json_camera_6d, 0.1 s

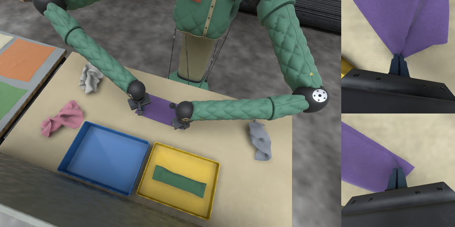R -168 -26 907, -4 40 92, -91 37 -20, 2. L 58 72 873, -4 40 92, 89 -41 21, 3. Base. Camera 847, 4 -39 -92
{"right": {"position": [-0.168, -0.026, 0.907], "rotation": [0.413, 0.841, -0.349, -0.910, 0.366, -0.196], "gripper": 0.002}, "left": {"position": [0.058, 0.072, 0.873], "rotation": [-0.460, -0.822, 0.336, 0.887, -0.410, 0.212], "gripper": 0.003}, "base": [0.000, 0.000, 0.000]}

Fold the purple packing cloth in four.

{"right": {"position": [-0.168, -0.023, 0.911], "rotation": [0.412, 0.841, -0.350, -0.910, 0.365, -0.196], "gripper": 0.000}, "left": {"position": [0.057, 0.074, 0.877], "rotation": [-0.459, -0.822, 0.337, 0.888, -0.409, 0.212], "gripper": 0.000}, "base": [0.000, 0.000, 0.000]}
